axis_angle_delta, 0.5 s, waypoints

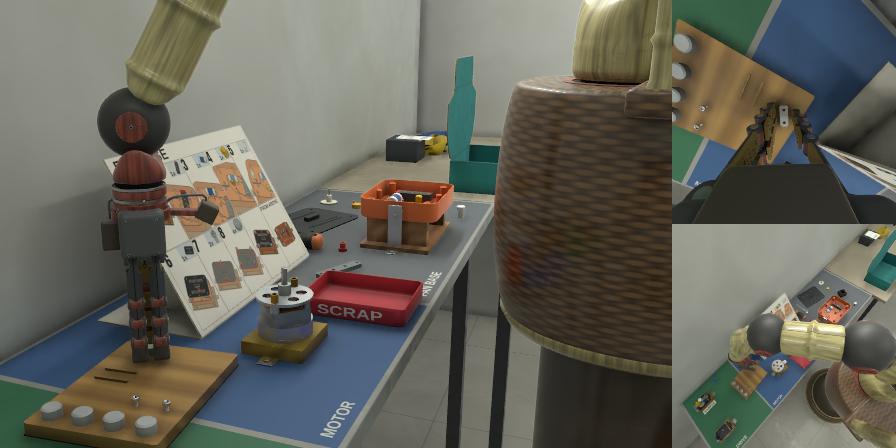R 522 428 36, 1 0 -100, 73 -69 0, 25. Base. Camera -88 995 414, 49 -83 -27, -86 -51 0

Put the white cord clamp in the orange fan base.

position: 0.0 0.0 0.0; rotation: 0.80 0.58 0.14 0.2; gripper: 0.7
base: 0.0 0.0 0.0
